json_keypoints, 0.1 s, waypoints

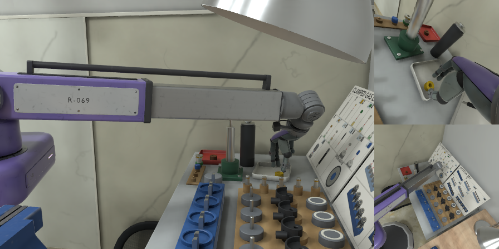R 797 222 36, 0 0 -100, -17 99 0, 30, tips 15 25 122, 24 70 123, 6 70 123, -9 31 78, -19 32 70. Camera 409 -803 392, 10 97 -21, 99 -10 -1
{"arm": {"points": [796.8, 221.7, 155.6, 801.5, 197.2, 35.6, 793.1, 247.0, 35.7], "thumb": [15.4, 24.8, 122.1], "index": [23.6, 70.2, 123.1], "middle": [6.2, 70.2, 122.9], "ring": [-9.0, 31.5, 78.3], "little": [-18.5, 32.3, 70.4]}}

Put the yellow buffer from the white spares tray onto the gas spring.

{"arm": {"points": [798.0, 221.1, 152.6, 802.5, 196.4, 32.6, 793.8, 246.4, 32.7], "thumb": [15.3, 25.0, 122.0], "index": [23.6, 69.3, 123.2], "middle": [6.2, 70.9, 123.1], "ring": [-9.1, 31.5, 78.1], "little": [-18.1, 32.4, 70.6]}}
